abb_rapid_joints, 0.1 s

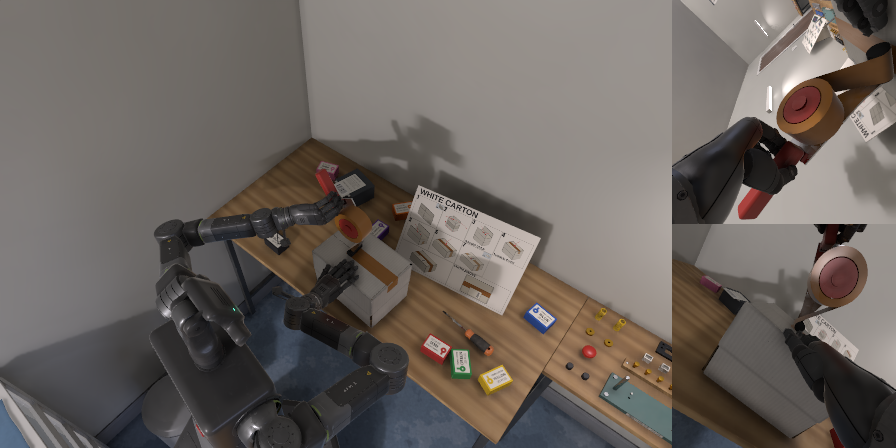R joints 76 2 -103 108 10 -90 99, 419 134 936, 40 10 -91, 88 23 42, 32, tips 55 104 75, 26 146 95, 4 155 99, -18 147 95, -40 124 84. L joints 29 65 -26 124 0 -14 -11, 533 256 1184, 99 13 8, -11 97 -23, 16, tips 18 -32 124, 21 -65 126, 4 -61 123, -12 -56 120, -27 -59 109. Torso joints 325. Base. Camera -23 -523 2273, 36 51 -78, 79 -61 -3
T_ROB_R: MoveAbsJ [76.2,2.0,-102.7,108.1,10.2,-90.2,98.7], vmax, fine, tool0;
T_ROB_R: g_MoveTo 31.7;
T_ROB_R: Set_thumb [55.2,103.7,74.7];
T_ROB_R: Set_index [26.3,145.5,94.6];
T_ROB_R: Set_middle [4.2,155.4,98.6];
T_ROB_R: Set_ring [-17.7,146.8,95.2];
T_ROB_R: Set_little [-40.1,124.0,84.1];
T_ROB_L: MoveAbsJ [29.0,65.5,-25.6,123.7,-0.5,-13.8,-10.6], vmax, fine, tool0;
T_ROB_L: g_MoveTo 16.2;
T_ROB_L: Set_thumb [18.0,-31.8,123.9];
T_ROB_L: Set_index [21.5,-65.2,126.5];
T_ROB_L: Set_middle [4.0,-60.8,123.2];
T_ROB_L: Set_ring [-12.2,-55.7,120.5];
T_ROB_L: Set_little [-27.2,-58.6,109.1];
Set_torso [324.6];
Set_base [0.0,0.0,0.0];

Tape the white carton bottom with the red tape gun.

T_ROB_R: MoveAbsJ [76.0,2.1,-102.5,107.8,11.3,-89.6,98.2], vmax, fine, tool0;
T_ROB_R: g_MoveTo 29.1;
T_ROB_R: Set_index [27.8,143.5,95.6];
T_ROB_R: Set_middle [4.2,153.9,100.7];
T_ROB_R: Set_ring [-16.9,144.3,98.5];
T_ROB_R: Set_little [-40.1,124.2,84.0];
T_ROB_L: MoveAbsJ [20.3,69.9,-16.8,121.2,-0.9,-6.9,-7.8], vmax, fine, tool0;
T_ROB_L: g_MoveTo 0.6;
T_ROB_L: Set_thumb [7.5,-57.0,113.0];
T_ROB_L: Set_index [20.2,-43.1,118.5];
T_ROB_L: Set_middle [4.4,-55.6,120.6];
T_ROB_L: Set_ring [-12.0,-53.6,119.6];
T_ROB_L: Set_little [-27.3,-58.5,109.2];
Set_base [0.0,0.2,0.0];
